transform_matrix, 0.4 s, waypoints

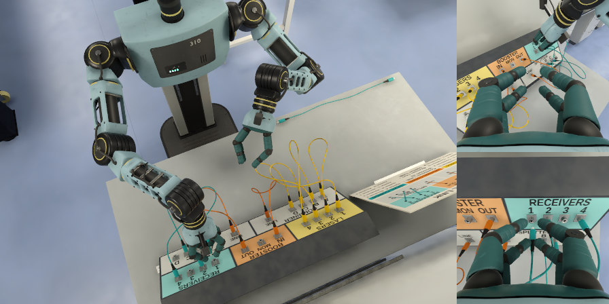R 682 -146 190, 46 0 -89, 0 -100 0, 14, tips 19 -15 131, 19 15 131, -19 9 129, -19 -11 129. L 522 42 300, 66 -56 -50, -64 -77 0, 20, tips 19 18 131, 19 -18 131, -19 -18 131, -19 18 132. Base. Camera 794 -105 1075, -37 12 -92, 38 93 -3
right matrix: 0.886 0.002 0.463 0.682 0.001 -1.000 0.002 -0.146 0.463 -0.001 -0.886 0.190; gripper: 0.014; thumb: 0.019 -0.015 0.131; index: 0.019 0.015 0.131; middle: -0.019 0.009 0.129; ring: -0.019 -0.011 0.129
left matrix: 0.383 -0.644 0.662 0.522 -0.323 -0.765 -0.557 0.042 0.865 0.000 -0.501 0.300; gripper: 0.020; thumb: 0.019 0.018 0.131; index: 0.019 -0.018 0.131; middle: -0.019 -0.018 0.131; ring: -0.019 0.018 0.132
base: 0.000 0.000 0.000

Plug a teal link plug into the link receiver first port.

right matrix: 0.887 0.011 0.461 0.698 0.003 -1.000 0.017 -0.142 0.461 -0.013 -0.887 0.175; middle: -0.020 0.004 0.127; ring: -0.024 -0.004 0.127
left ring: -0.019 0.018 0.131
